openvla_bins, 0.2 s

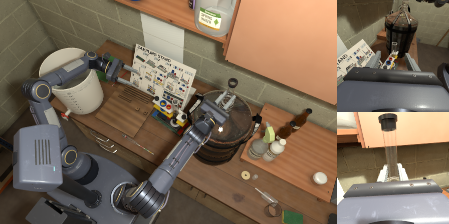R 250 -66 1032, 66 -73 18, 74 59 -34, 27. L -183 -178 1288, 92 37 11, -29 85 -43, 69. Base. Camera 1448, -2 -46 -89

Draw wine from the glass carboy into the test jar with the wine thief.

128 128 128 128 128 128 0 128 128 128 128 128 128 159 128 128 128
